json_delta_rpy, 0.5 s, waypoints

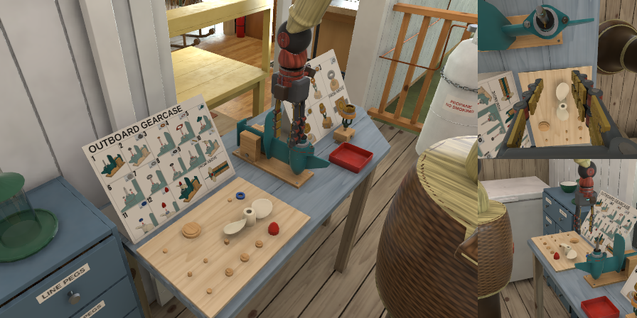R 540 74 234, -1 -1 -100, -98 -19 1, 52. Base. Camera -74 651 764, 67 -45 -60, -56 -83 0

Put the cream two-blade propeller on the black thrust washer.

{"arm": {"position": {"x": -45.4, "y": 155.2, "z": -127.6}, "rotation": {"roll": 0.1, "pitch": -0.3, "yaw": -1.3}}}
